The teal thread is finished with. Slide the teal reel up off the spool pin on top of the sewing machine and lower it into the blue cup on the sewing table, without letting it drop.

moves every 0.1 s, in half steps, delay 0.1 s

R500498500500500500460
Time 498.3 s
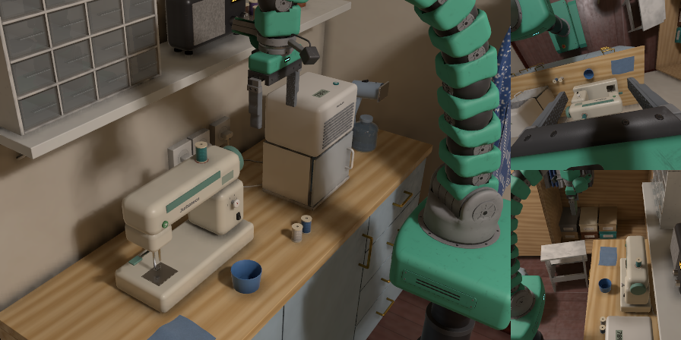C531 R511625510500600499441500419110e569560525

R498502508502500501460
R493510521501500503460
R487518538502500505462
R482526551505500507500
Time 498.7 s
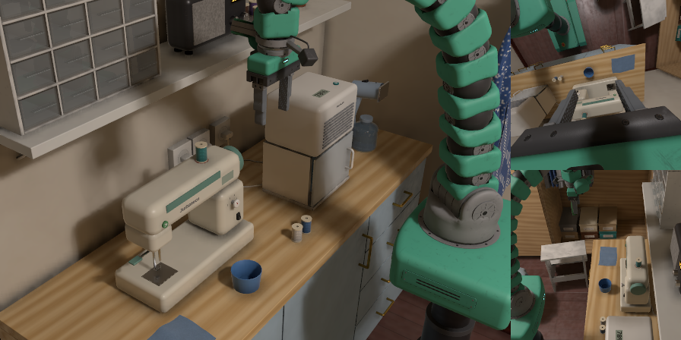C531 R509628514498600500441499419060e569560527

R474534563509500509500
R470538574511498513500
R467544584513498518500
R467544584515500519500
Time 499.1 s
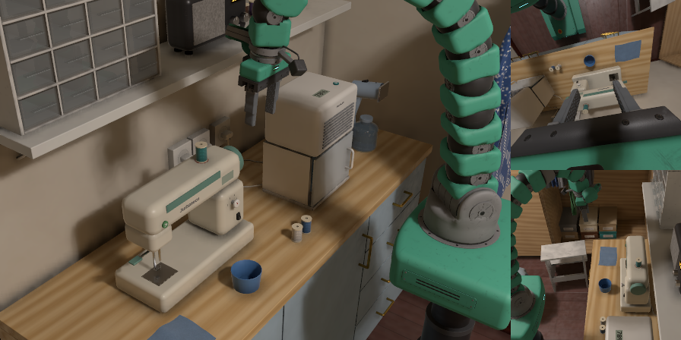C531 R503637530489599507442499419060e569563532

R466542586514500521500
R463544587516498522500
R465544588517498523500
R463544582517500523500
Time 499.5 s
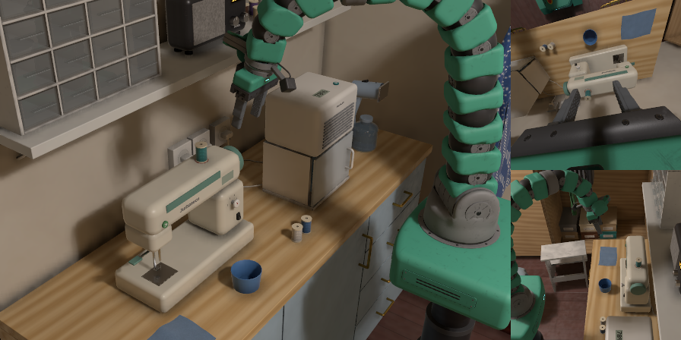C531 R495647548475595517442500419060e569567537

R463546582516500522500
R461548581516500522500
R462550577514500521500
R465550570513498518500
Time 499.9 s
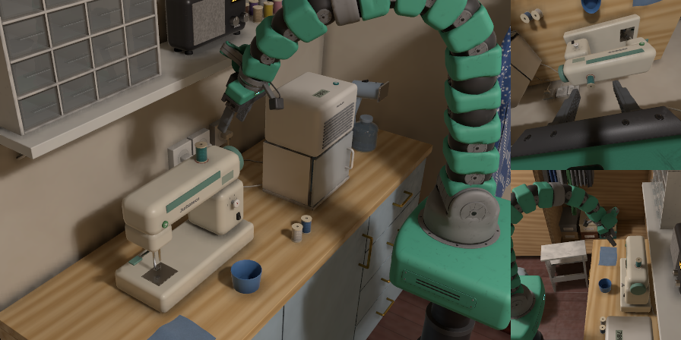C531 R486658566462588527442500419060e564573540

R466548559511498517500
R469548549509500514500
R472542540506500510500
R473536529
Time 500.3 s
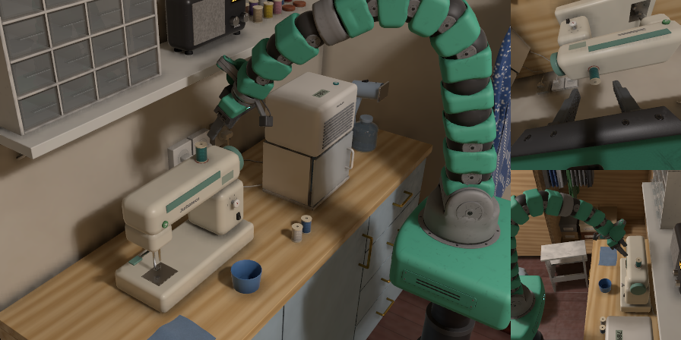C531 R479669577455583532442500419060e557580543

R480528521503500504500
R484520514503500504500
R492512507
R497504501
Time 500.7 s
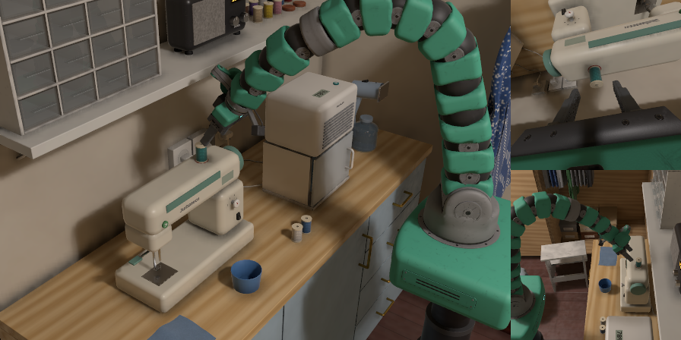C531 R476675581453582533442500418060e552584544

hold
hold
R500498500
hold
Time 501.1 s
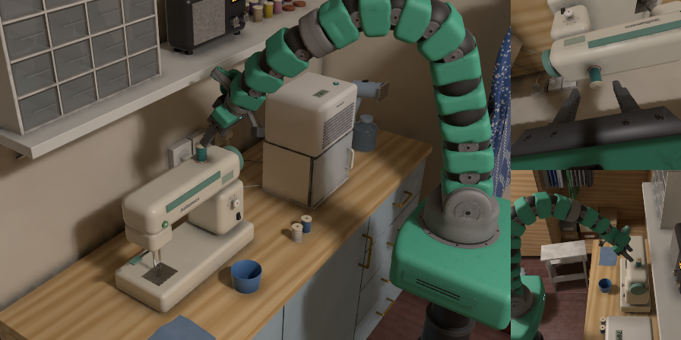C531 R476675581453582533442500418060e552584544

R500496500
hold
hold
R500498500
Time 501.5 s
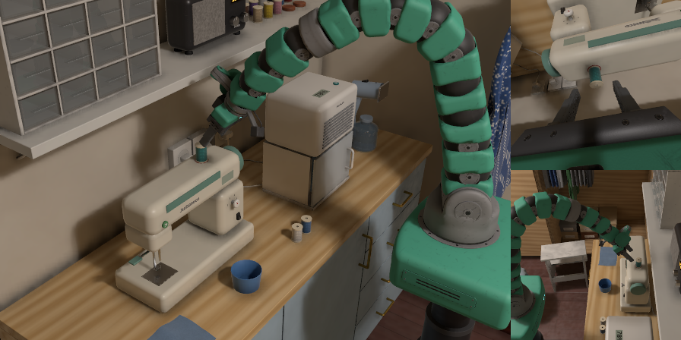C531 R475674581453582533442500418060e552584544

R493504505
R485514512
R476524519
R475526521
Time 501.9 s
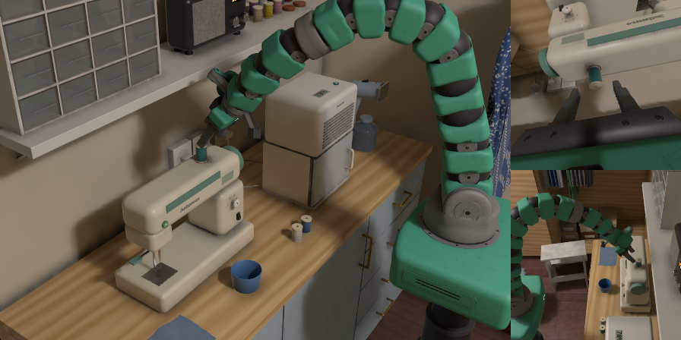C531 R472678583453582533442500419060e548587547

R477524517
R483522511
R489518508
R494514506
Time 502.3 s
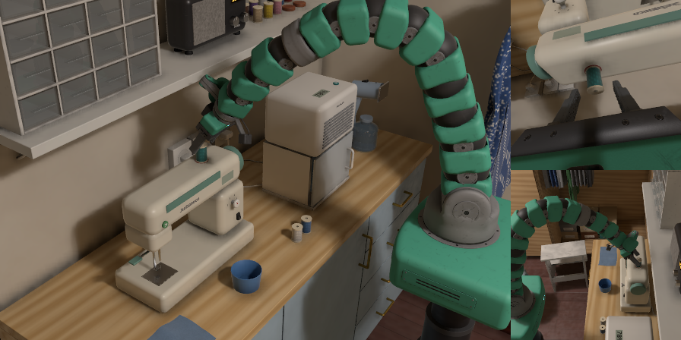C531 R468683586453582533442500418060e543591549

hold
hold
R503496499500500500460
R500498500500500500460
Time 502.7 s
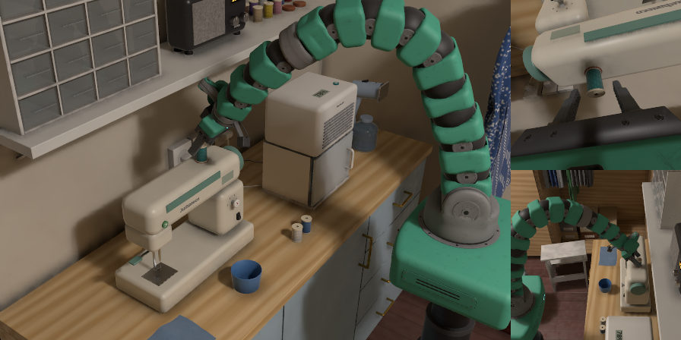C531 R468684587453582533442500418060e542592549

R500498500500500500460
R503498499500500500460
R503496499500500500490
R501496498500500500490
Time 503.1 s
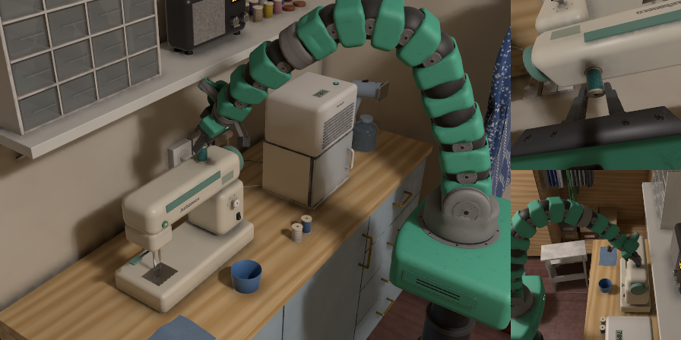C531 R468684587453582533442500418031e542592549

R500498500500500500490
hold
hold
hold
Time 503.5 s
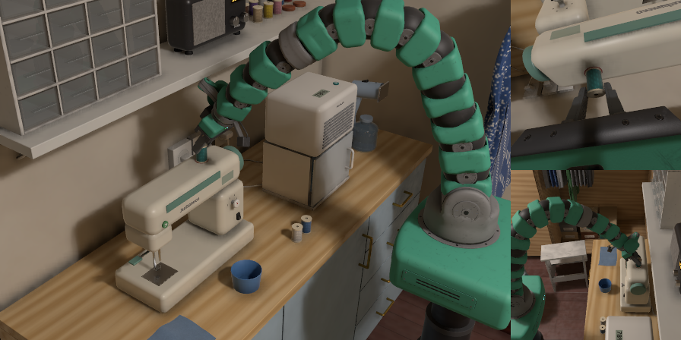C531 R467684587453582533442500418031e542592550

hold
hold
R501482498
R501464498
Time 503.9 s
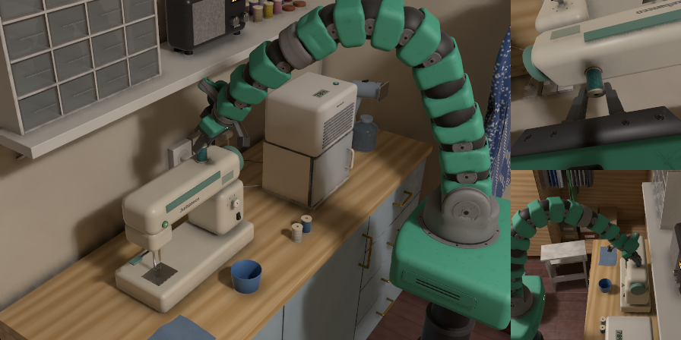C531 R467683587453582533442500418031e543591550

R502452501
R500450500
R500446500e520474509
R503442495e524472506
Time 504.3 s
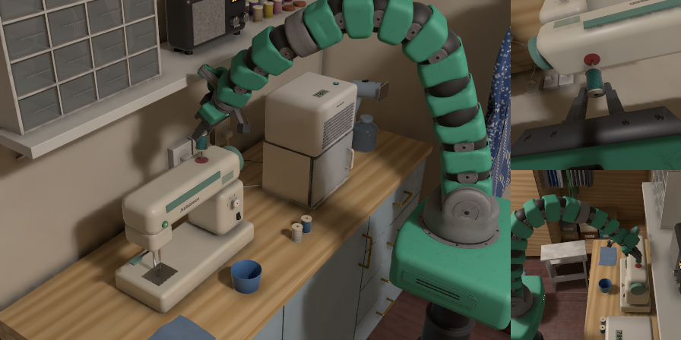C531 R468673587453582533442500418031e547586551

R517442477e534468486
R533448454500498500500
R553470431500496500500
R562498417501494498500
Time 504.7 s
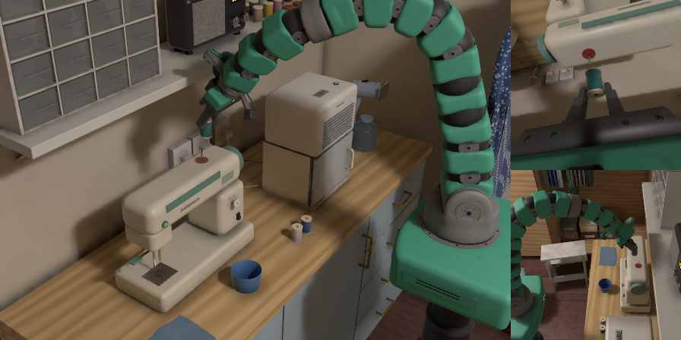C531 R474663578451581533444499417031e556579544

R566512410499492497500
R565518412497490496500
R560532416497488496500
R555548421499488497500
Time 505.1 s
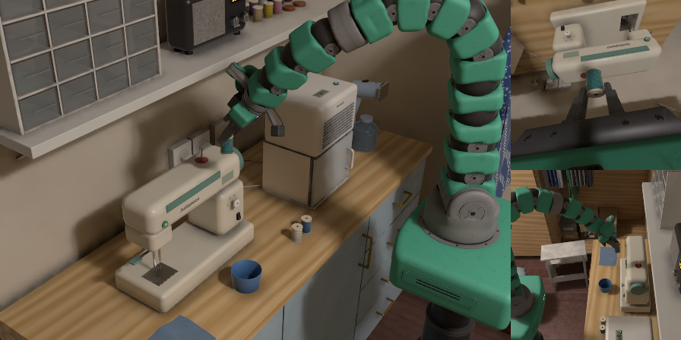C531 R488667560449581530449500414031e568578530

R548572435499488497500
R536586449496490498500
R524600467496490498500
R516606479498492499500
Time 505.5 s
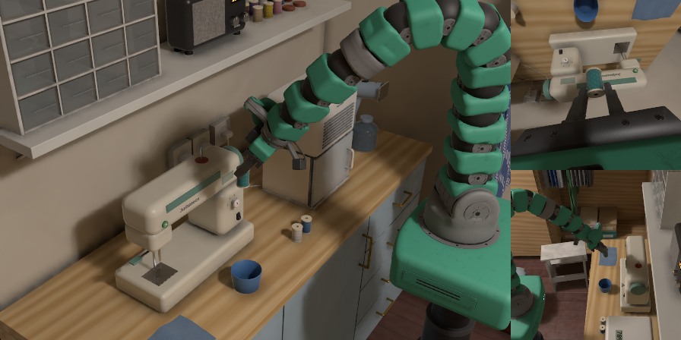C531 R495685549448581526456500410031e567586520

R509610491498494499500
R506608497
R504608500
R503602499
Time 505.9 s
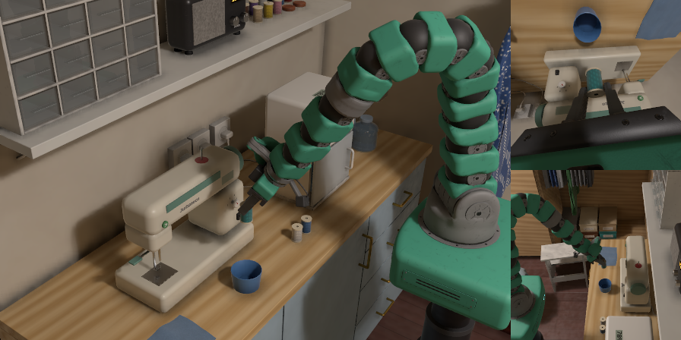C531 R496709547448582524458500409031e555603513

R502594501e450590467
R502582501e458586469
R504572500
R504558500
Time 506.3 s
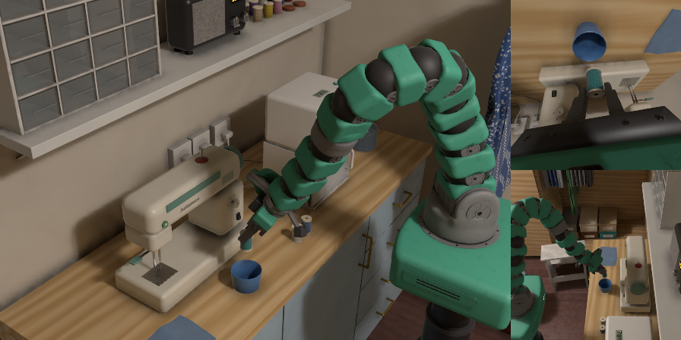C531 R496728547447582524458500409031e545621506

R504546502
R502532501
R502516501
hold
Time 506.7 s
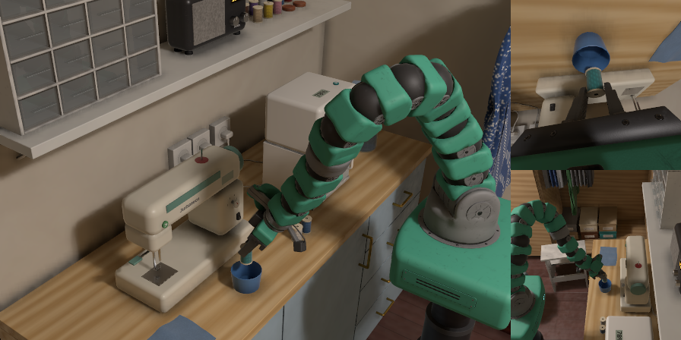C531 R496736547447582524459500409031e542629504

R502498501
hold
R502500501
R500510500
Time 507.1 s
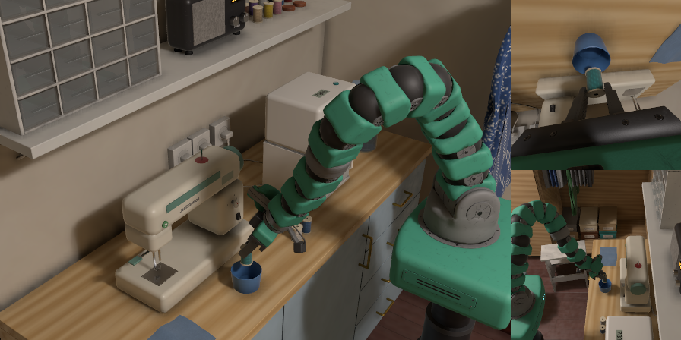C531 R496736548447582524458500409031e542629504

R498524499
R498536499
R500540500
R500542500
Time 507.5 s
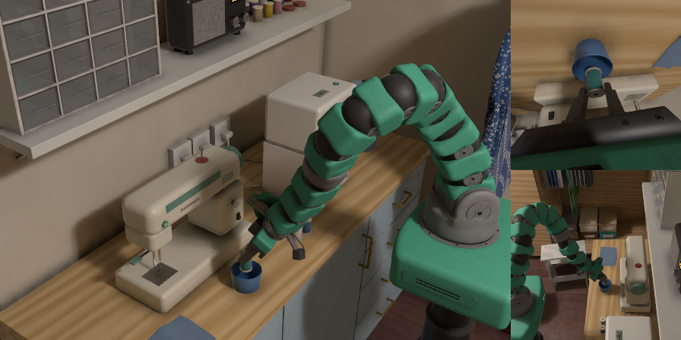C531 R496743548448582524458500409031e539637503

R500540500
R500532500
R503526499
R503520499
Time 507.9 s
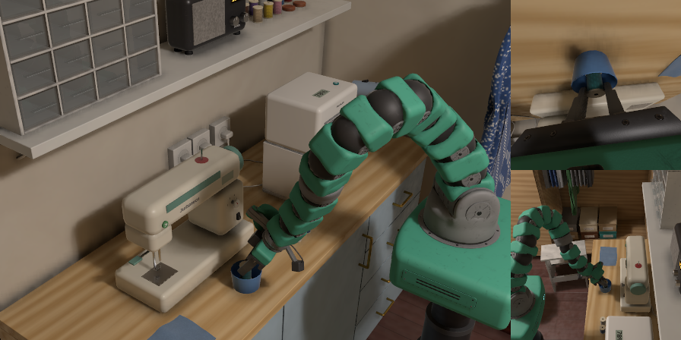C531 R496751548447582524458500409031e537646501

R500512500
R500504500
hold
hold
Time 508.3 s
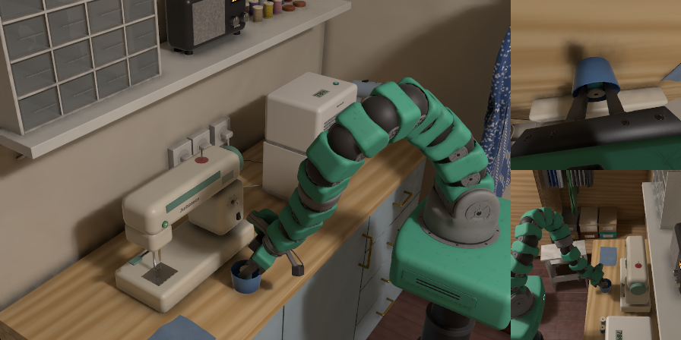C531 R496753548447582524458500409031e536648501

hold
hold
R500498500
R500500500
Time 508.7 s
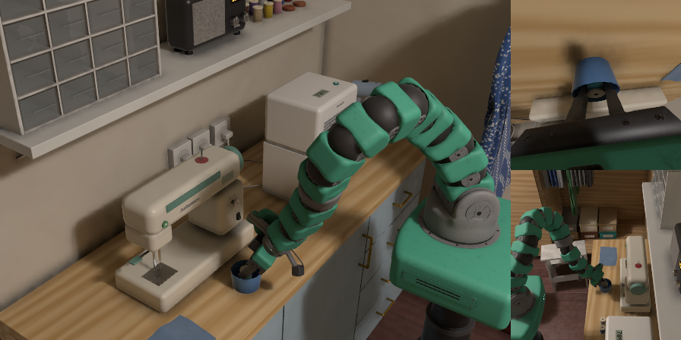C531 R496753548447582524458500409031e536648501

hold
R500498500
hold
hold
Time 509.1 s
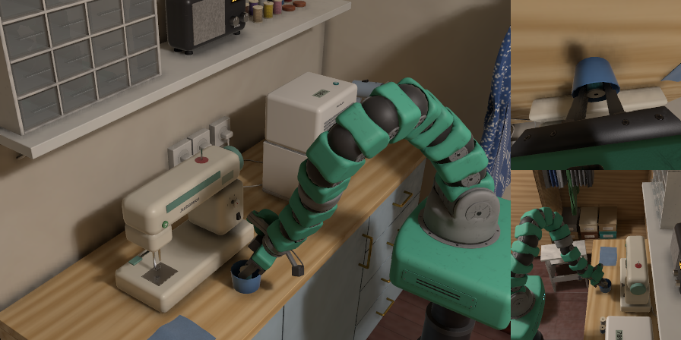C531 R496753548447582524458500409031e536648501

hold
hold
hold
R501498498500500500510
